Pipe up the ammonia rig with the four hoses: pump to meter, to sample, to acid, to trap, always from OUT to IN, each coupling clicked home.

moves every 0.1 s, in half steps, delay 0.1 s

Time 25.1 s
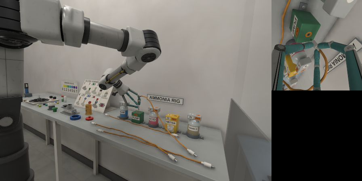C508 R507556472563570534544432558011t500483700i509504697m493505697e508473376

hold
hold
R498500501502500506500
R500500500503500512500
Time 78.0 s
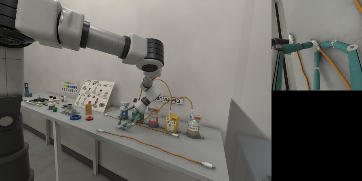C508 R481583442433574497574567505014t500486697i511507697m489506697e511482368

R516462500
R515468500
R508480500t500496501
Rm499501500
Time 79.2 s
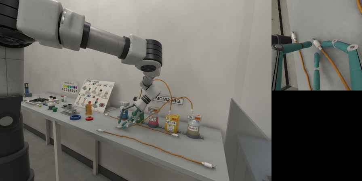C508 R481582442433573491573568509029t500479699i518510700m482510699e509483372

R496510499
hold
hold
hold
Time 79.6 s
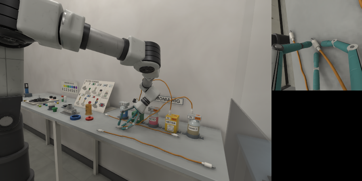C508 R481584442433573491573568509028t500479699i518509699m482509699e509484372

Rt500503500i482491493m518491493
hold
hold
Ri491498497m509498497
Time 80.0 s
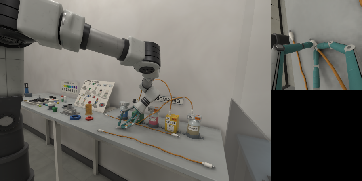C508 R481584442433573491573568509011t500482699i509502695m492502695e509484372

Ri491500498m509500498
Rt500502501
Rt500501500i491499497
Rm509498497
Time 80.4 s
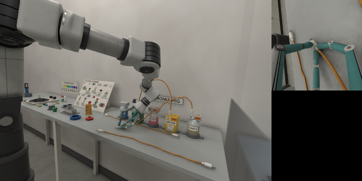C508 R481584442433573491573568509011t500483700i509503696m492503696e509484372

Rt500500499
hold
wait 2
R498478501
R502456499
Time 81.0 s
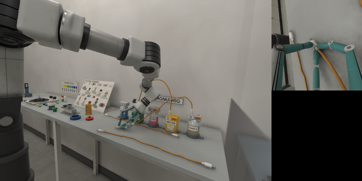C508 R481584442433573491573568509011t500482699i508503696m492503696e509484372

R510426497508498498500
R517408493517494493500e528442451
R532392489530488488500e534430428
R545388483539482483500e533428416
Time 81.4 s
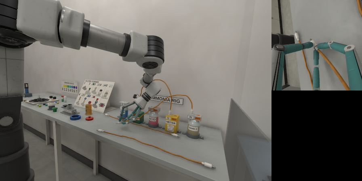C508 R482575442434575493574566513011t500482699i508503696m492503696e512478367

R561390481542480480500
R573396480544478478500
R583406479543478476500
R592412479542478474500
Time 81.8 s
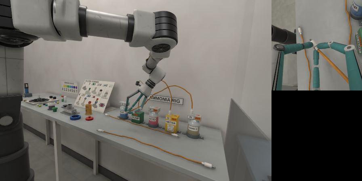C508 R493557440443582505578552535011t500482699i508503696m492503696e517466351

R597422477541478474500e507472421
R604430477538476473500
R608440478537476469500
R611448480537476467500
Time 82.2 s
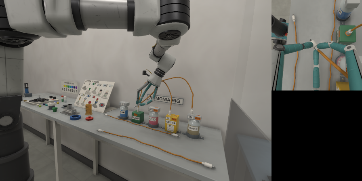C508 R513542437456587521577525558011t500483699i508503696m492503696e518460334

R611458480536476465500
R611466480534474464500
R609478482533474462500e496502455
R608488485532474458500
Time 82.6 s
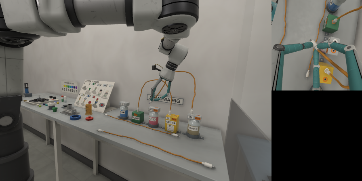C508 R531536435468589533571499570011t500483699i509503696m492503696e518460326

R603502488529474457500
R593512493529474455500
R581528500526474453500
R568540504526474451500
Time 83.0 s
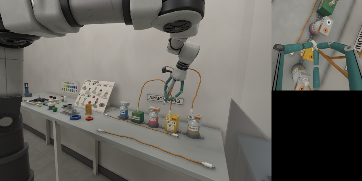C508 R551536433484588545555470578011t500483699i509503696m492503696e518461320

R548548509520480459500
R532552512514486469500
R516548514508492483500
R508542514
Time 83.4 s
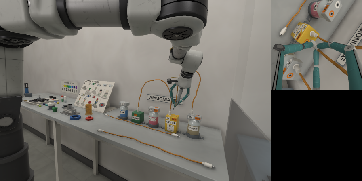C508 R562543435498583555535449579011t500483699i509503696m492503696e517466317

R501526510
R497512505501502498500
hold
hold
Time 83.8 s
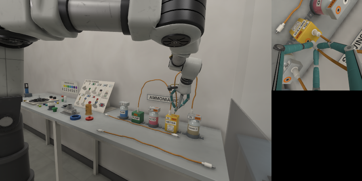C508 R564549437500582557532446578010t500483699i509503696m492503696e518469318

R496496499500500500500
hold
hold
R496498499498500494500
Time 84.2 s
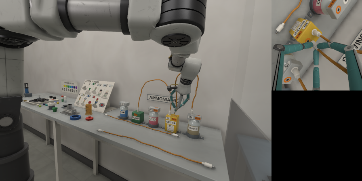C508 R564549437501582557532446578010t500483699i509503696m492503696e518469318

R496498499497500488500e499490498
R494500500495500483500
R494498502495500481500
R492502502495500481500
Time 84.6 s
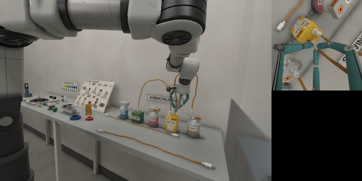C508 R564549437505583556529445579010t500483699i509503696m492503696e517468318

R494500502495500483500
R494502502
R496502499498500494500
R496502499
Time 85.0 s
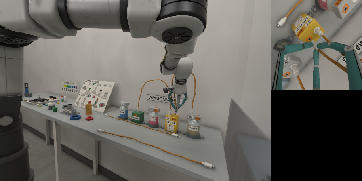C508 R564550438514584553523445580010t500483699i509503696m492503696e517468317

hold
hold
hold
hold
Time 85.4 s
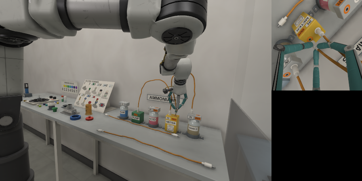C508 R564551437514584553523445580010t500483699i509503696m492503696e517468317

hold
hold
R496496501
hold
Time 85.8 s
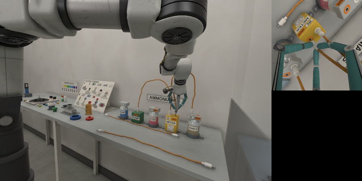C508 R564551437514584553523445580010t500483699i509503696m492503696e517468317

hold
R496498499
R496500499
R496502499
R496504499
R496504501
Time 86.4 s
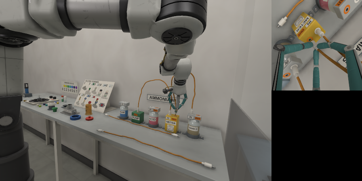C508 R564551438514584553523445580010t500483699i509503696m492503696e517468317

R498504501
R498506501
R496508499
hold
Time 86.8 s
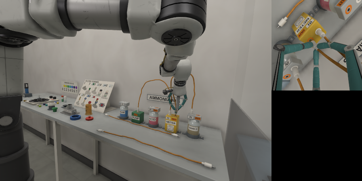C508 R564553438514584553523445580010t500483699i509503696m492503696e517468317

hold
hold
hold
R497508497
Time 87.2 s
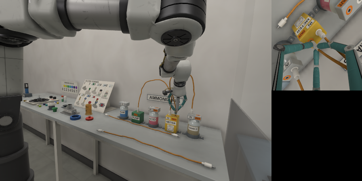C508 R564553438514584553523445580010t500483699i509503696m492503695e517469317

R496514493
R495522491
R495526489
R497530490
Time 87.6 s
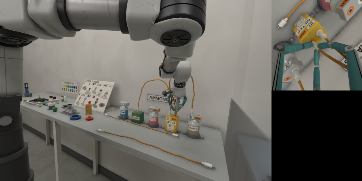C508 R564554437514583553523445580011t500483699i509504696m493504695e517469317

R495534489
R495536491i491494496m508494497
R495536491m508492497
R497536490i490493497m508493498
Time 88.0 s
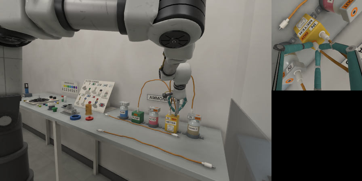C508 R564556436515583554522443579014t500483699i509508695m493508695e517471316

R495536491
hold
hold
hold
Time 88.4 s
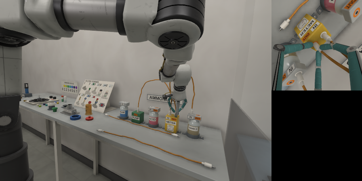C508 R564557436515582555522443579017t500483699i509511696m492510696e517471316

R496528493
Ri492492497m507493498
R496514499i497497499m503497499
R495500505i500500501m499500500
R496492509t500498500i501500500
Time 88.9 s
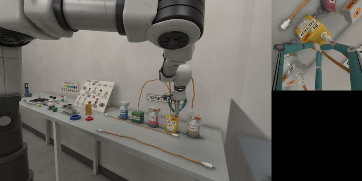C508 R564558436515583554523444580018t500483699i510512696m492512696e517471316

R495488505
R492486492
R487486477
R483484455i499499500
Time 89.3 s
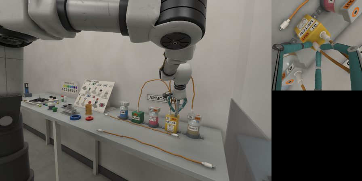C508 R564557436514584553523445580020t500481699i510511696m491511696e517470317

R479482439499498498500m501500500
R481480431493492490500t500499500i502499501m497500501
R481478431483486478500i505500502m494500502
R481480433471476464500i506500503m493500503e488486458
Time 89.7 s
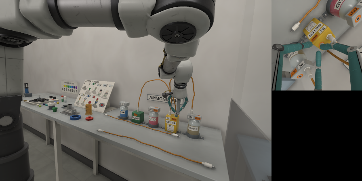C508 R561554426516584552519446582020t500480699i511510696m490511696e515470307

R482480434461468457500i505500502m494500502e493484473
R483484432452460453500i504500501
R487484429448458454500i502500501m498500501
R489490424445458457500
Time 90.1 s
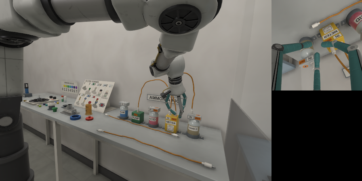C508 R560551413529589536491465593027t500480699i517510699m483511699e513467301

R492494419443460460500
R495502416440460465500
R497510414439460467500
R498518411436460472500
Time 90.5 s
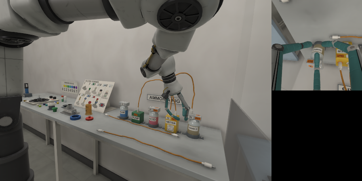C508 R560551398544589515463503593028t500480699i518511700m482511699e513467299

R498526411435462475500
R500538411432464479500e506504513
R503548414431464484500
R507558421430466486500
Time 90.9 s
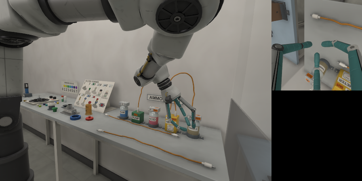C508 R561556381555583493446542573028t500480699i518511700m482511699e513468299

R507568429429468491500e512536542
R508572446438474492500e513536546
R506568461449480497500e510540543
R506558476470488498500e505540532
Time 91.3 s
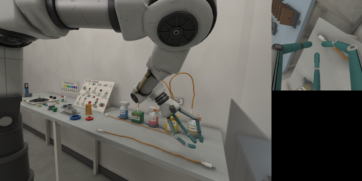C508 R564568368563573472439568540028t500480699i518511700m482511699e515472306

R504548484
R502532491
R501514496500500500500
hold
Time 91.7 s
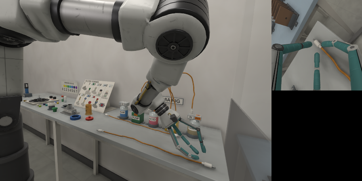C508 R565575365564570468438572531028t500480699i518511700m482511699e515477310

hold
hold
R508506498500496500500
R517516495500492500500
R523528492499486498500
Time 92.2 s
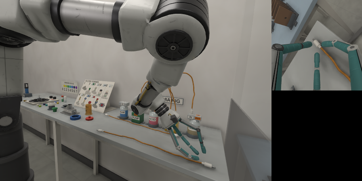C508 R565576365564570468437572531028t500480699i518511700m482511699e515478310

R523532492501482498500
R515532494
R509526495502492499500
R502518499e496516495
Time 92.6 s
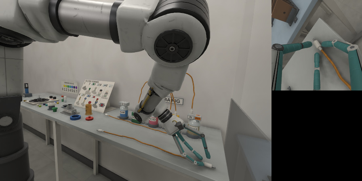C508 R570581364567569474436572525028t500480699i518511700m482511699e515479308

R500512500500498500500e496516493
Re496514493
Rm499501500
Ri501503500
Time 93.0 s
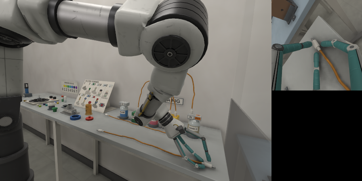C508 R570584364568569475435572524027t500480699i517508699m483509699e514481308

Rm499502501
Rm499503501
Rt500503500i491496501m509496501
Ri482491493m518491493
Ri483492493m516492493
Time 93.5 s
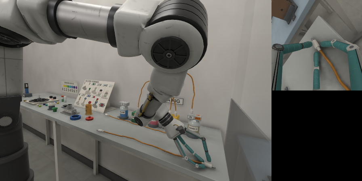C508 R570584364568569475435572524020t500481699i514507699m487507699e514482307

Ri489494494m511494494
Ri491500497m509500497
Rt500500501i492500498
hold
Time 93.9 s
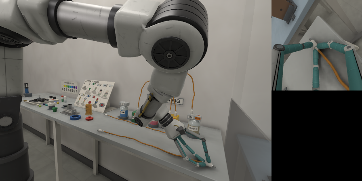C508 R570585364568569475435572524010t500482699i508502696m492502696e514482307

hold
Ri491499497m509499497
Rt500500499
hold
hold
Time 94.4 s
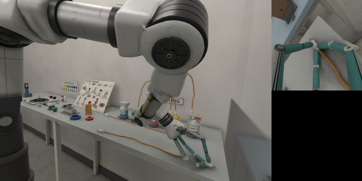C508 R570585364568569475435572524011t500482700i509503696m492503696e514482307

hold
R498478501
R499456502502500499500
R502436506515504500500
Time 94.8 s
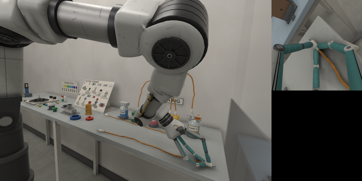C508 R570584364568569475435572524011t500482699i509503696m492503696e514482307

R503426510527510501500
R506422513542516501500
R507420519552522502500
R513422525557524505500
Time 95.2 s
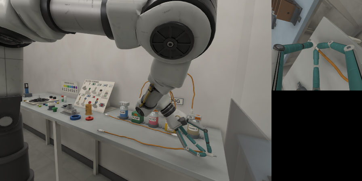C508 R571573366566573481436568536011t500482699i509503696m492503696e512477300

R514424529558524509500
R516426535557526511500
R517428539556526514500
R519432545556526516500
